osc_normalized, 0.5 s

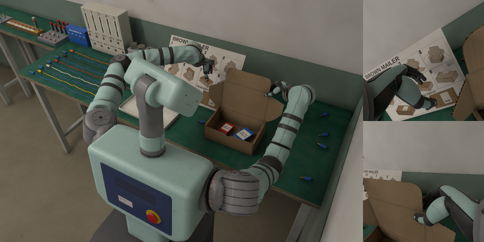R 661 -135 226, 1 76 -65, 100 -1 0, 20, tips 13 23 104, 18 56 105, 4 56 105. L 675 149 212, 4 -21 -98, -97 -24 1, 46, tips 13 -10 105, 17 -68 105, 3 -68 105. Base. Camera -354 -361 1037, 60 40 -70, 51 -86 -5

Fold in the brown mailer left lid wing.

[-0.011, 0.125, -0.100, 0.006, 0.001, 0.001, 0.89, 0.001, 0.032, 0.000, 0.000, -0.045, 0.001, 0.000, -0.040, 0.001, -0.017, -0.055, -0.121, -0.017, -0.010, 0.000, -0.15, 0.000, 0.000, 0.000, 0.000, 0.000, 0.000, 0.000, 0.000, 0.000, 0.000, 0.000, 0.000]
